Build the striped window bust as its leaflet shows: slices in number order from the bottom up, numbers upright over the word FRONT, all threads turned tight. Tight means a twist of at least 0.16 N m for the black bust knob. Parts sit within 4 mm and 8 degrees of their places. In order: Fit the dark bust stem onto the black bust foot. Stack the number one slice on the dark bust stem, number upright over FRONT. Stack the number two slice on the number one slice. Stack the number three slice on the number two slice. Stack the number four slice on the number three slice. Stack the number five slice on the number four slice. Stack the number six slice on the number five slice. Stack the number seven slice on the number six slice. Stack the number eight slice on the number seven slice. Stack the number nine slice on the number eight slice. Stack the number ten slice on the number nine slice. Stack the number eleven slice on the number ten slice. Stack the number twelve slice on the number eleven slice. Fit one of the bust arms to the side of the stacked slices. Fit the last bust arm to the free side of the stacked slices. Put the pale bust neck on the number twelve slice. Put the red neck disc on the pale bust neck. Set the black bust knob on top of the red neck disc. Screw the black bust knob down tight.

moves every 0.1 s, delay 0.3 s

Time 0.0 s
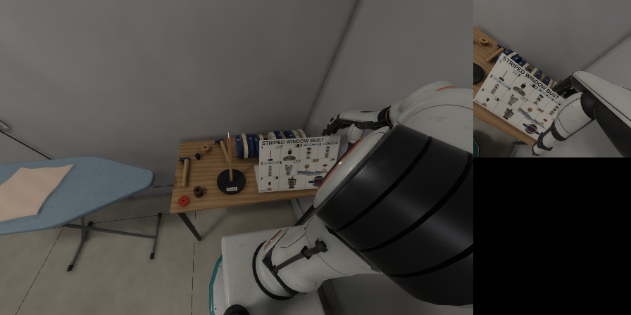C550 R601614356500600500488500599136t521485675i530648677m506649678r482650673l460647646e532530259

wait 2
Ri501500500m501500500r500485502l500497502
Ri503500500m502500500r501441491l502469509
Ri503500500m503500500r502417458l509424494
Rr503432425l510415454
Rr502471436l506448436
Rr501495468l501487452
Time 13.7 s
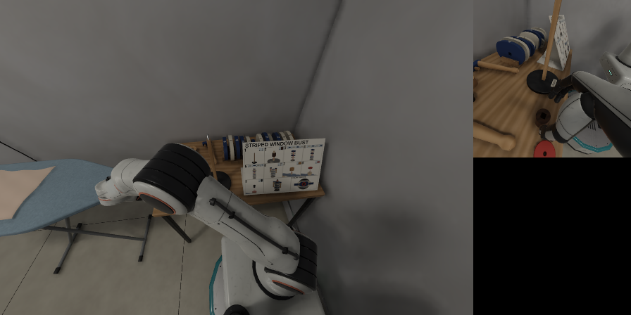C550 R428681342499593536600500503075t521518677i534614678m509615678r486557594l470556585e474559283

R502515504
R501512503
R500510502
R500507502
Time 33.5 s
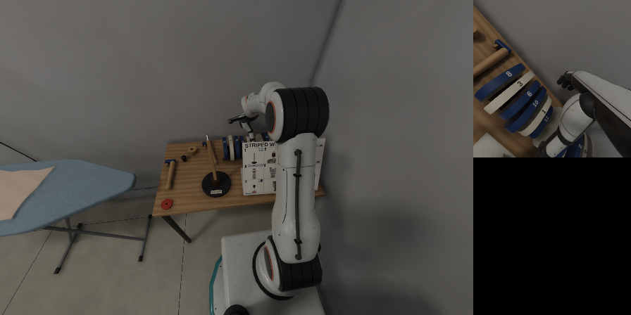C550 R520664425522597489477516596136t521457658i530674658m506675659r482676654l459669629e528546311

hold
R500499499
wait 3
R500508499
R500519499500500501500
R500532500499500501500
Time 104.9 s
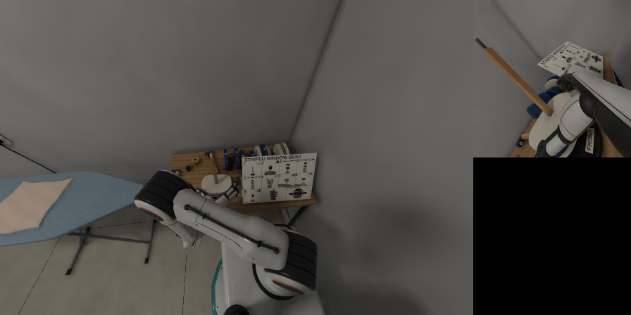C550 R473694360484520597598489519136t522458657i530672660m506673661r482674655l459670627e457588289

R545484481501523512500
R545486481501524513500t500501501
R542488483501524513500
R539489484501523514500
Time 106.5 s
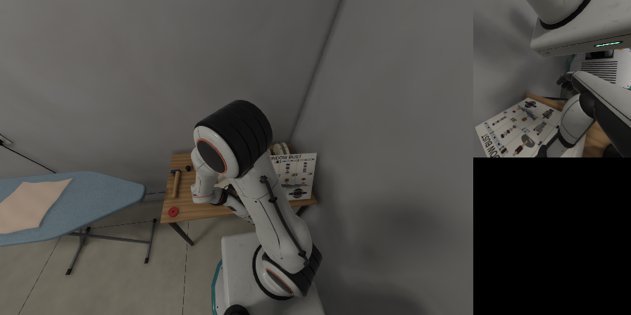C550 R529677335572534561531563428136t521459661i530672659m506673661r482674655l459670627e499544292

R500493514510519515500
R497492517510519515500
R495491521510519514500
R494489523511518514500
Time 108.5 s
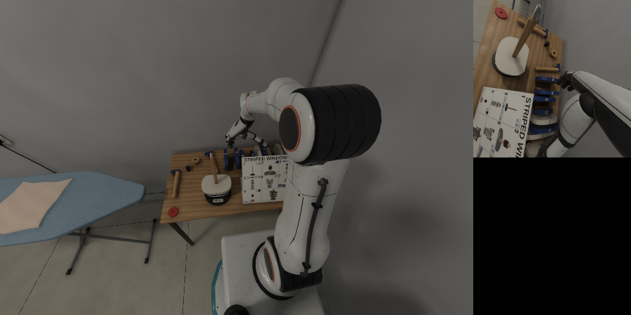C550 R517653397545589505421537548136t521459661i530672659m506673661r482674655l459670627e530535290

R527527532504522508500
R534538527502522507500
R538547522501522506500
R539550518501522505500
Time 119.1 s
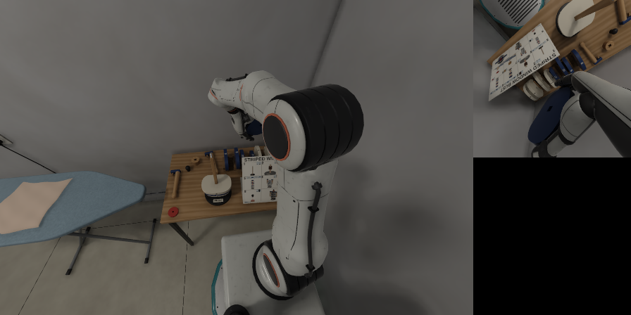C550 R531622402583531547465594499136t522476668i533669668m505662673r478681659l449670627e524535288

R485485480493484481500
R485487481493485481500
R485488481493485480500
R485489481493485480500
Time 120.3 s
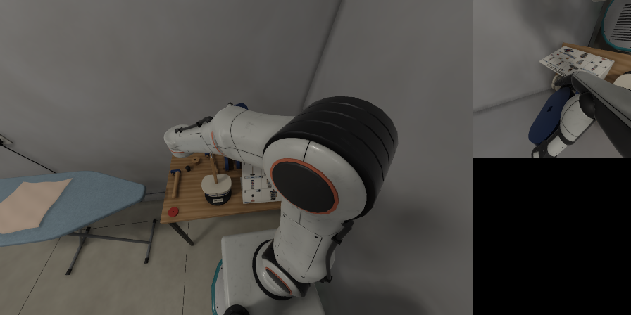C550 R507606382539497592560576477136t521476668i533669668m505662673r478681659l449670627e523532272

R479506485496487479500
R477509485496487479500
R476513486496487479500
R476517487496487479500
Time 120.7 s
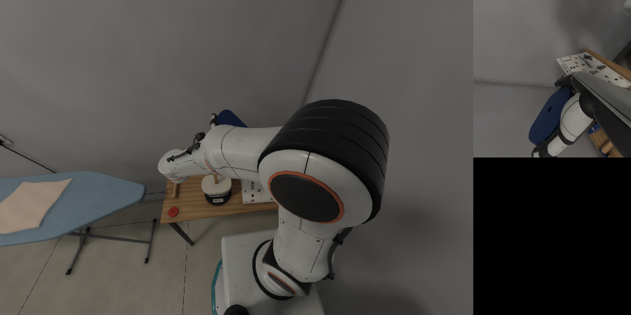C550 R496607375516495599585551488136t521476668i533669668m505662673r478681659l449670627e521532271

R474521487496487478500
R474523488496488479500
R476522489496489481500
R480519491496491484500
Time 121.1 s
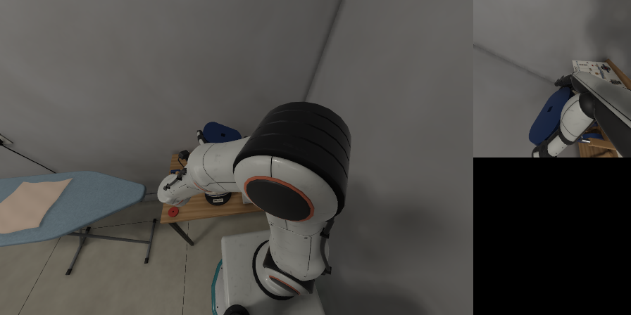C550 R484614369496501600598520504136t521476668i533669668m505662673r478681659l449670627e515533272

R486512493497494489500
R492507496498496494500
R497503498499497497500
hold
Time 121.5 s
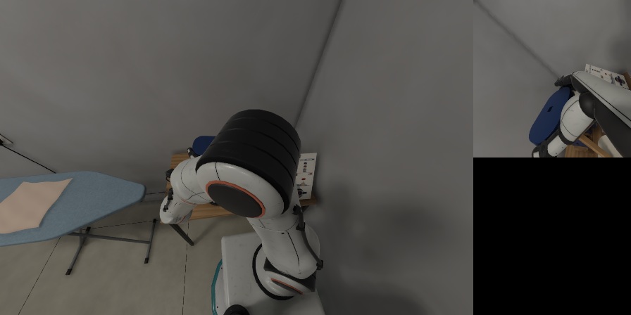C550 R473624365483510598598493518136t520476668i533669668m505662673r478681659l449670627e504537274

hold
hold
hold
hold
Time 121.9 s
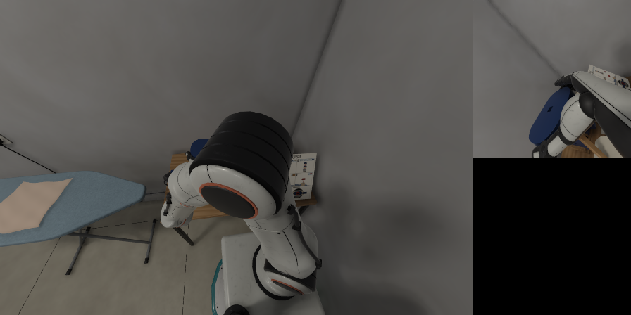C550 R471625364480512597597490522136t521476668i533669668m505662673r478681659l449670627e502537274

R502499501
hold
R502499500
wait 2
R501505499501501500500
R501512499503502501500
R501517499504501503500
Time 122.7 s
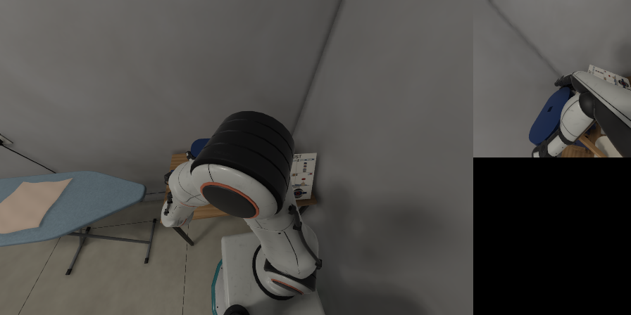C550 R471625364480512597597490522136t521476668i533669668m505662673r478681659l449670627e503537274

R502519498504500504500
R504518497505500506500
R504516497505500507500
R503511499503500504500
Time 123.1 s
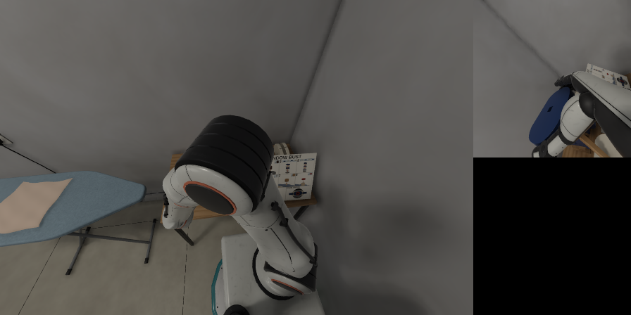C550 R472629364481508598598491520136t521476668i533669668m505662673r478681659l449670627e496541276

R502506500
R499503502
R497502504i500501500r500501500l499501499
R498501503497500497500
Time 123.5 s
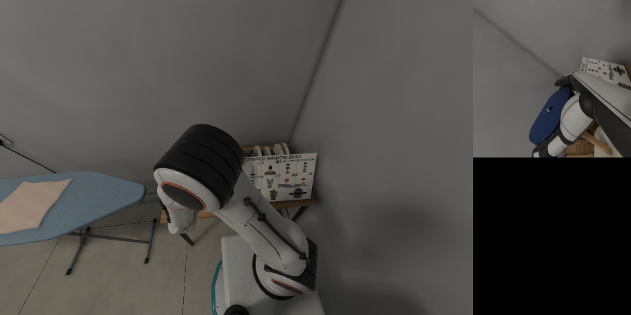C550 R472636363481500598598497519136t520476668i533669668m505662673r478681659l449670627e487546279

R500500501495500495500
R501501501495500494500
R501501500495500494500
hold
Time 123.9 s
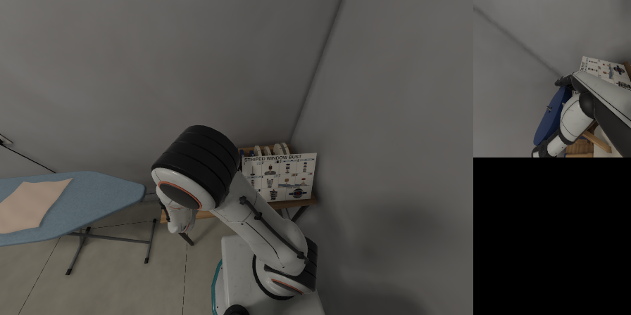C550 R471638364481502598598496519136t521476668i533669668m505662673r478682659l448671626e487547280

R502500500499500499500
hold
hold
R501509500
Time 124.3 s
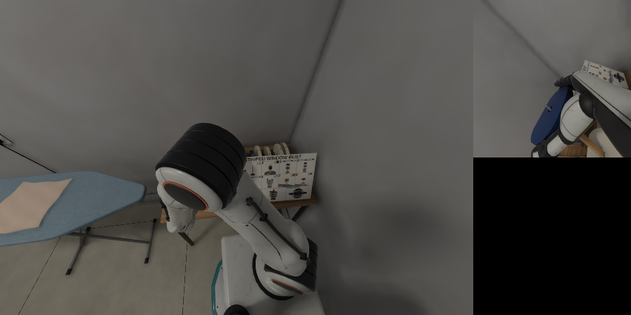C550 R471638364481510598597490520136t522475668i533668668m506662673r478682659l448671626e489545279

R501520501
R501534501
R501544501
R501549501
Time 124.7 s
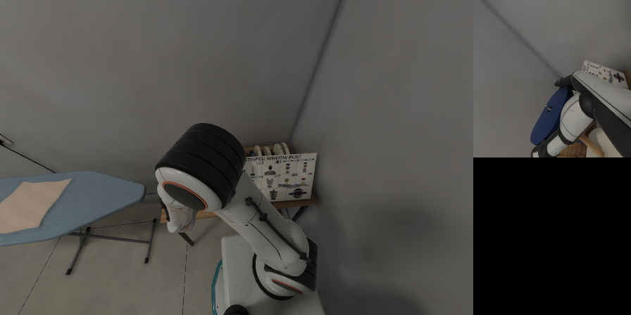C550 R471640364481510598597490520136t522475668i533668668m506662673r478682659l448671626e488546280

R501550501
R501550501
R501549501
R501549501
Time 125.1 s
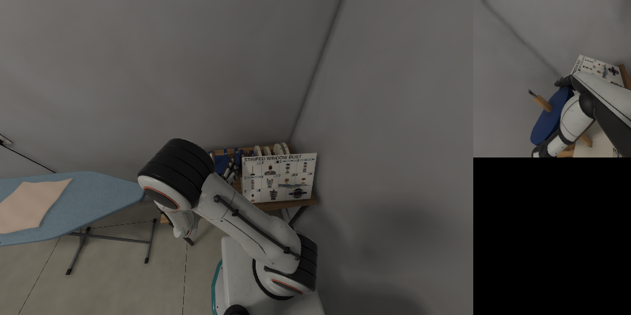C550 R471657364481509598598490520136t521475668i533668668m505662673r478682659l448671626e474560285

R501548501
R501539501
R501529501
R501518501
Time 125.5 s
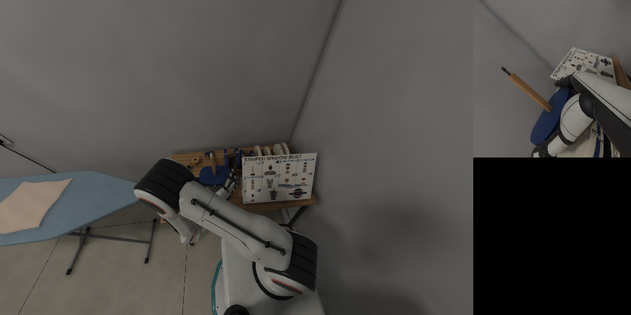C550 R472679364481508598598490519136t521475668i533668668m505662673r478682659l448671626e461580290

R501510501
R501504501
hold
hold
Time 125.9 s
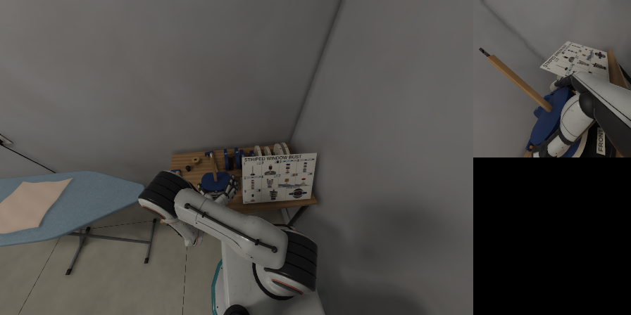C550 R472693364481509598598490519136t521475668i533668668m505662673r478682659l448671626e456592292

Rt499507503m500492502
Rt500502501i500501500m500497501
Rt500499500m500501500
Rt500499499i500501499m500501499r500501499l499501498
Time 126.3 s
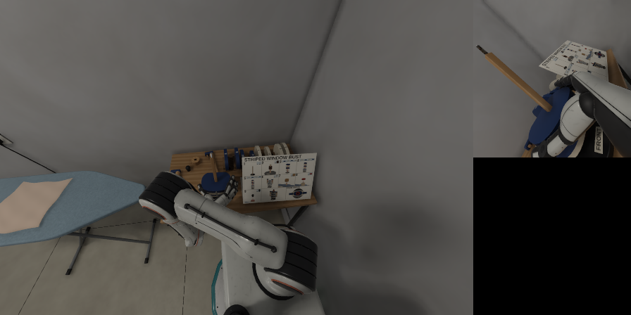C550 R472694364481510598597490520136t522475668i533668668m506662673r478682659l448671626e456593292

Rt500498499i500502498m500502498r500502498l499502497
Rt500498500i500503498m500502498r500503497l499503496
Rt499494498i499504497m500506495r501503496l501505495
Rt499485486i498507493m500509491r503498496l504505495
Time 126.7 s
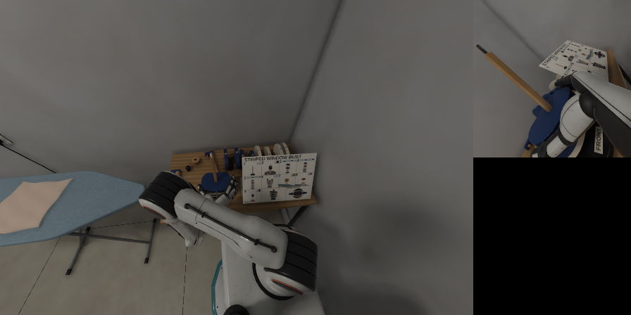C550 R472694364481510598597490520136t522473667i533669668m506663672r478683658l447671625e456593292

Rt499485486i498509491m500508491r503500496l506504496
Rt501490491i499501495r502494500l506503497
Rt507494493i499497499m500501498r501493502
Rt503502501i499495502r501492503l502501498
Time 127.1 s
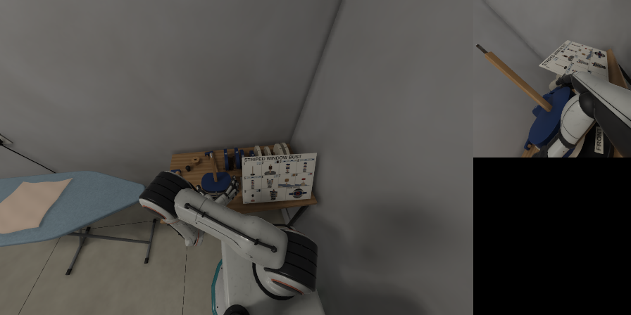C550 R472694364481510598597490520136t516468663i531674662m506671665r480683654l450677619e456593292

R501499500t502503502r501495501l501501499
Rt502503503i500499501r500497501l502499501
R501498499l502498504
R503492494l502497505
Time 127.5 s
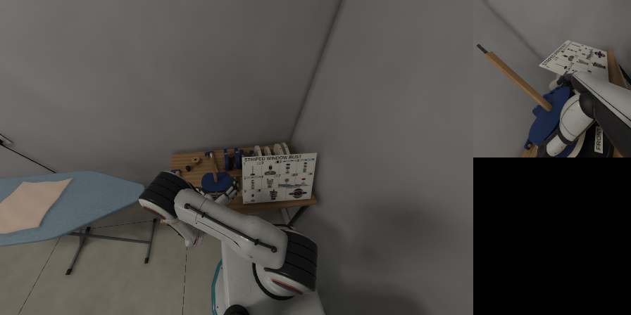C550 R471694364481510598597490520136t520456655i530673660m506673661r482675655l455679616e456593292

R505484488500501501500l501497505
R511475479501504505500l501496504
R517470473502507509500t500499501l501496504
R525468471503511514500t499501503l501497504
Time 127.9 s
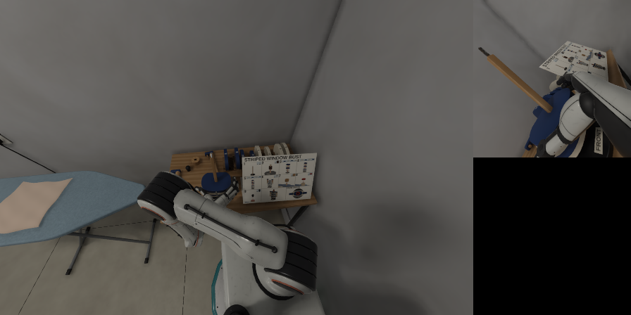C550 R472692362481510598597490520136t522458657i530672660m506673661r482673656l457676620e456592291

R530468473505515518500l500499501
R530470478505516520500l500499501
R528471483505517520500t500500501
R526471487505518520500
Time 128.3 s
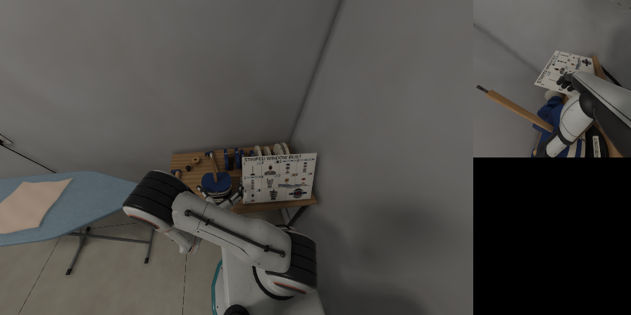C550 R481679351493504600600506507136t522459660i530672660m506673661r482673656l459670627e459578283

R524473491505518519500
R522475495504518519500
R521476498504518520500
R519477501505518520500
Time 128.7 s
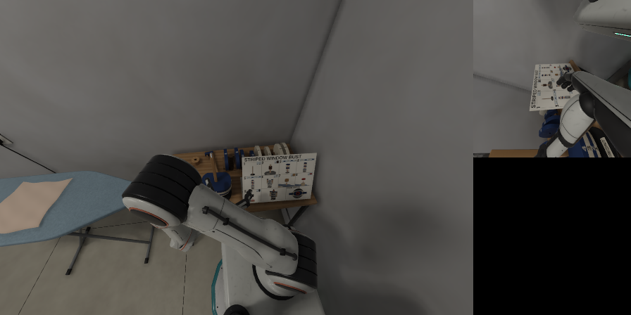C550 R493666343517498599592535485136t522459661i530672660m506673661r482673656l459669628e470561279

R518478504505518519500
R517478506505518518500
R517478508504518518500
R517479511505518518500
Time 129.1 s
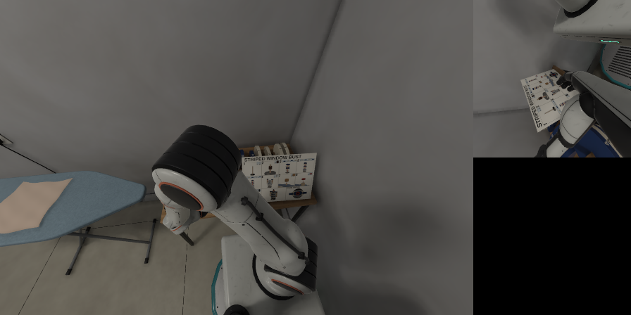C550 R503656342543501590571561466136t522459661i530672660m506673661r482673656l459669629e487547280

R517479513506518518500
R517479514506517518500
R518479516506517518500
R519479519507517518500
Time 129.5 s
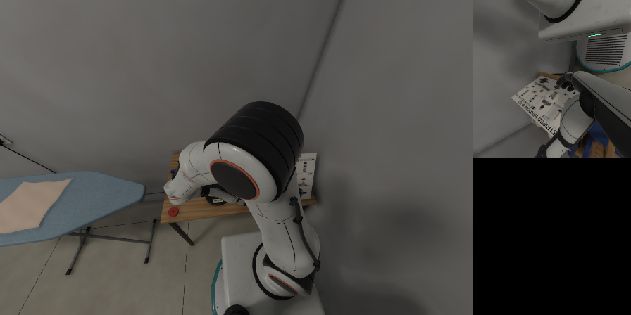C550 R512647345565510576540580455136t522459661i530672660m506673661r482673656l459669629e505537279

R519479521507517517500
R520479523508517517500
R521480524508517517500
R522481526509516517500
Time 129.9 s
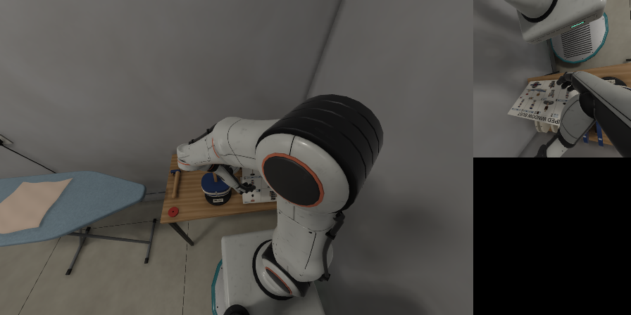C550 R520639352578524558504591458136t522459661i530672660m506673661r482673656l459669629e521532274

R523482529510516516500
R524484531510517516500
R524487533510517516500
R524491535510517516500
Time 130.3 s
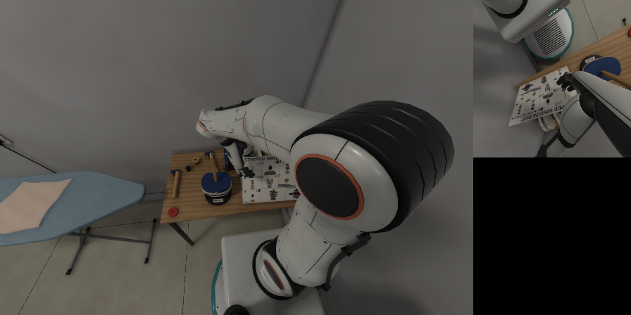C550 R529632362583539541470592473136t522459661i530672660m506673661r482673656l459669629e529531269

R524495538510517516500
R524499539510516516500
R524504541511517516500
R524510541510517515500
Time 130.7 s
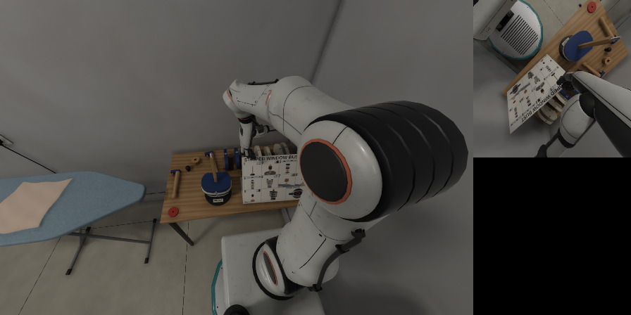C550 R539628376580555524444583498136t522459661i530672660m506673661r482673656l459669629e531531271

R524515542510517515500
R524521543510517515500
R524526541509517515500
R524532540509518515500
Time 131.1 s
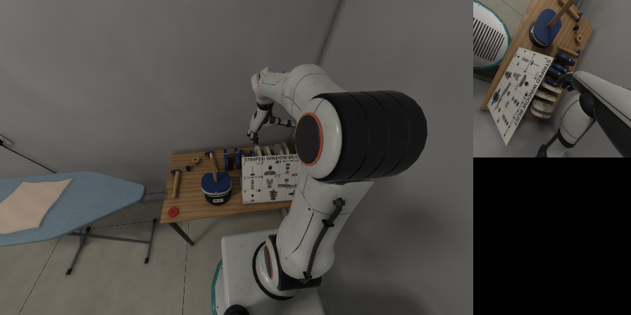C550 R549631393570570512429566527136t522459661i530672660m506673661r482673656l459669629e533533281

R524536538508519515500
R524539534508519514500
R525543532508519513500
R526545527507520513500
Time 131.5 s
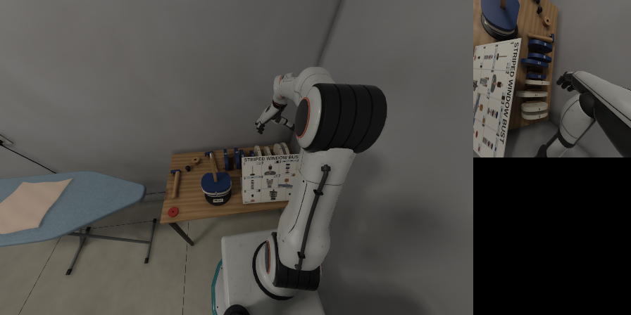C550 R559644411555584503429544555136t522459661i530672660m506673661r482673656l459669629e538538296

R527547523506520513500
R528548519506521512500
R528547515506521511500
R526543511506519510500
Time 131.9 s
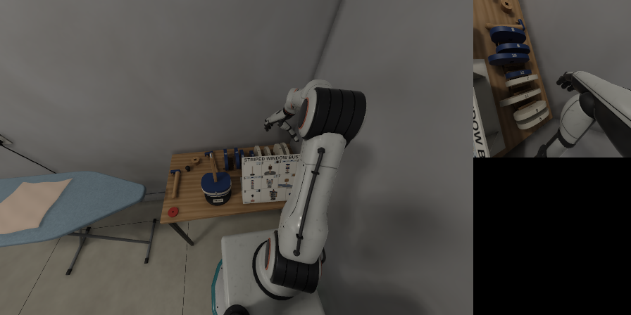C550 R570663424536593496444525579136t522459661i530672660m506673661r482673656l459669629e546547311

R522537508505516509500
R514526505503511506500
R507515503502506503500
R501507501502503501500
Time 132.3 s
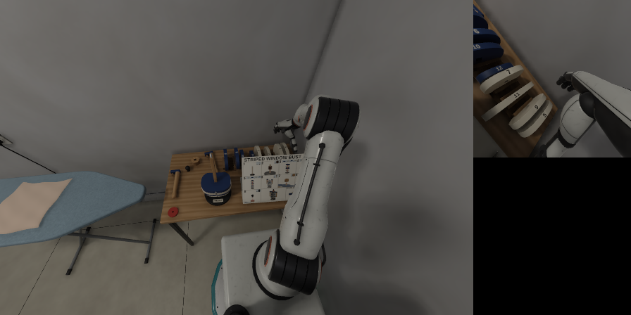C550 R581682431518598494468512594136t522459661i530672660m506673661r482673656l459669629e554558322

R499503499501501500500
R498501499
hold
hold
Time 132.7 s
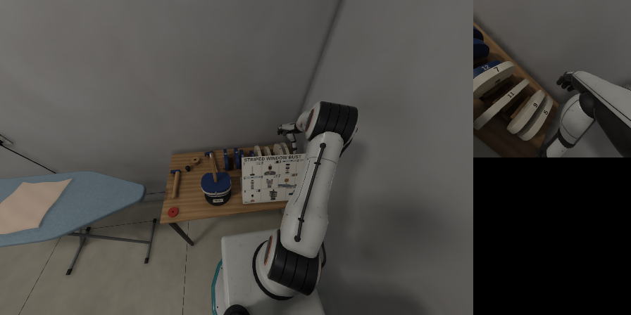C550 R585688432513599494477509597136t522459661i530672660m506673661r482673656l459669629e558563325

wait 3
R499499498
R498499498
hold
hold
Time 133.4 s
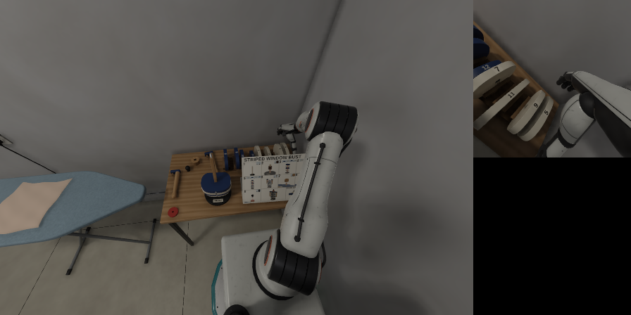C550 R584688432513599494477508597136t522459661i530672660m506673661r482673656l459669629e558563325

hold
R500508499t500505502i500496503m500496503r500497503l501497503
R500519499499500500500i500497501m500498500
R500532499t500501500i500498502m500498502r500498502l501499501
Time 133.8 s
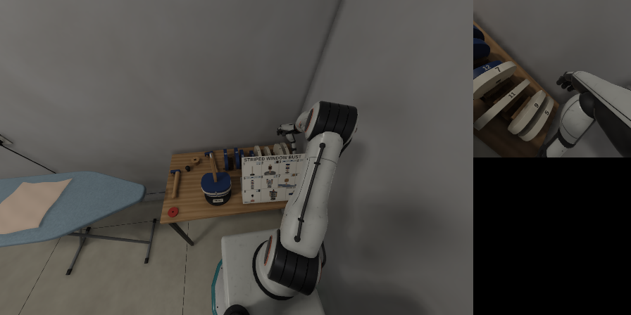C550 R584688432513599494477508597136t522459661i530672660m506673661r482673656l459669629e558563325

R500538500t500503501i500498501m500499500r500499501l500499500
R500540499500500500500t500509505i500495503m500497502
R500535500t499500500i500500501m500499501
R500524499l500500501
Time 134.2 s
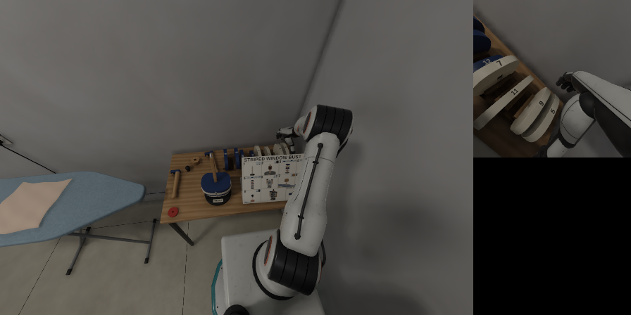C550 R584699432513599493477510597136t522463663i530670662m506671663r482671659l460667631e559567328

R500514499t500495497i500502499l501499502
R500505500l501500500
Rl500501499
hold
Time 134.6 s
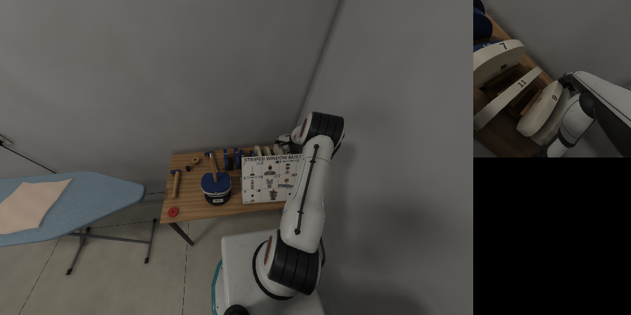C550 R584712432513599492477510597136t521465663i530669664m506669664r482670659l460666631e561576333

Rl499502498
Rt500503501i500497502m500498502r500496503l500495504
R499499503t500508505i500492507m500492507r500491507l500490508
R499499506t500512508i500489509m500488509r500487509l500487509
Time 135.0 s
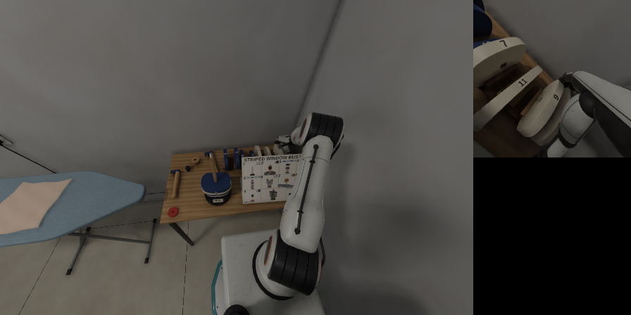C550 R584713432513599493477510597136t521464663i530669663m506669664r482670659l460665632e561577334

R498499509t500510507i500487509m500488509r500487508
R498499510t501502501i500495502m500500499r500495503l499503498
R498499509t501497496i500500498m500502497
R499499506t501498497i500500499m500499499l499506496
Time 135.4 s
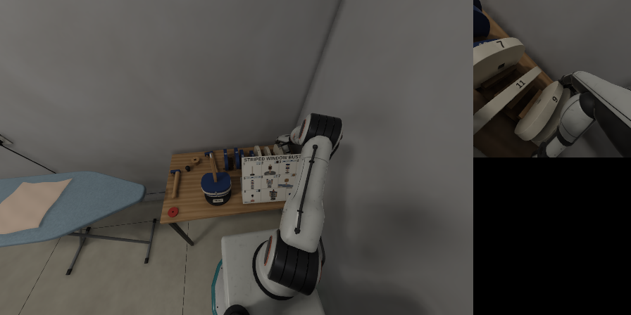C550 R584713434513599493477510597136t521473669i530660671m506660672r482659668l461648645e561578334

R499498504t500506502i500492504m500491505r500495503l499498502
Rt500509504r500491503l499495503
R500499500t500508504
Rt500505502
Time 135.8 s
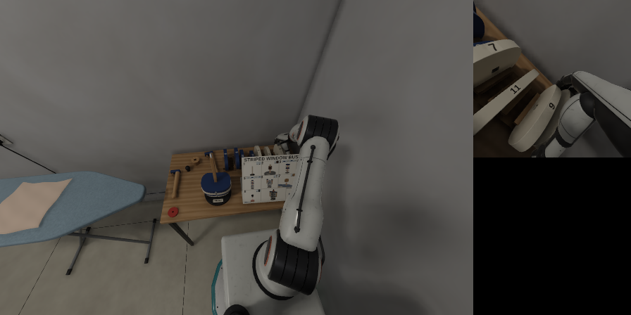C550 R583713438513599493477510597136t522471667i530656672m506659672r482656669l461650644e560580336

Rt500505501i500498501m500495501
R499500500t499505501
Rt499505502i500498501m500494502
Rt499508503i500496502m500491503r500498500l500498501
R500500499t500510503i500495502m500490503r500497500
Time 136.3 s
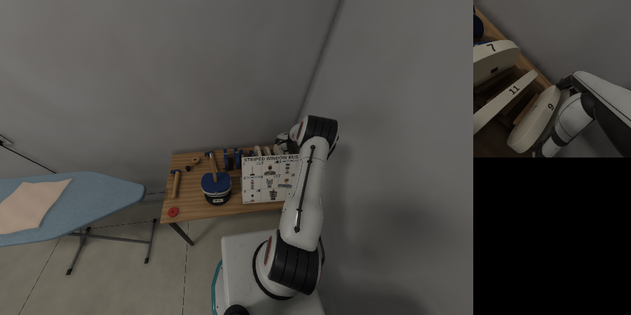C550 R583713438513599493477510597136t522478671i530648676m506655675r482647672l460646646e560580336

Rt500510503i500495502m500488503
Ri501513495m501488502r500508498l499505498
Rt499508502i502511496r498514496l496509495
Ri502506498r498514496l495506497
